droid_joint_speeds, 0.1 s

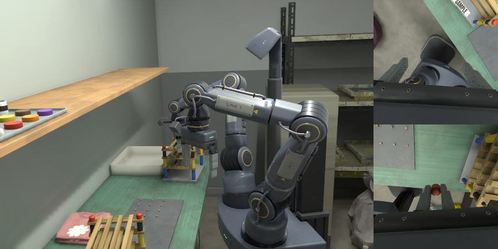R joints -36 -7 -74 102 -23 69 -26, 276 -490 236, 0 1 -100, -10 -99 -1, 19. L joints -54 -12 -27 95 -23 104 54, 297 241 410, 0 0 -100, 50 -87 0, 110. Torso joints 565. Base. Camera 461 1235 793, -13 -96 -24, -99 14 -4

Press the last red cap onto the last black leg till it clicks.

[-0.06, -0.20, -0.44, -0.48, -0.08, 0.31, -0.57, 1.00, 0.01, 0.01, -0.01, 0.00, 0.00, -0.01, -0.02, 0.00, 0.000, 0.000, 0.000, 0.00]
